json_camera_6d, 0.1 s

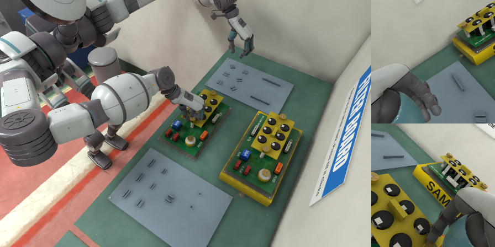R 30 -26 1039, 2 59 80, 98 15 -13, 9, tips 17 37 154, 27 77 155, 9 56 87. L 256 -352 1178, -1 59 80, -84 -44 31, 29, tips 22 -33 153, 34 -82 155, 9 -83 154. Base. Camera 1721, 2 -58 -81
{"right": {"position": [0.030, -0.026, 1.039], "rotation": [0.195, -0.791, 0.580, 0.981, 0.147, -0.130], "gripper": 0.009, "thumb": [0.017, 0.037, 0.154], "index": [0.027, 0.077, 0.155], "middle": [0.009, 0.056, 0.087]}, "left": {"position": [0.256, -0.352, 1.178], "rotation": [-0.541, 0.673, -0.503, -0.841, -0.440, 0.315], "gripper": 0.029, "thumb": [0.022, -0.033, 0.153], "index": [0.034, -0.082, 0.155], "middle": [0.009, -0.083, 0.154]}, "base": [0.000, 0.000, 0.000]}

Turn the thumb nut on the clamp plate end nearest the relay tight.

{"right": {"position": [0.030, -0.026, 1.039], "rotation": [0.196, -0.790, 0.581, 0.980, 0.148, -0.130], "gripper": 0.000, "thumb": [0.024, 0.045, 0.151], "index": [0.024, 0.071, 0.152], "middle": [0.009, 0.056, 0.087]}, "left": {"position": [0.256, -0.352, 1.178], "rotation": [-0.541, 0.674, -0.503, -0.841, -0.440, 0.315], "gripper": 0.029, "thumb": [0.022, -0.033, 0.153], "index": [0.034, -0.082, 0.155], "middle": [0.009, -0.082, 0.154]}, "base": [0.000, 0.000, 0.000]}
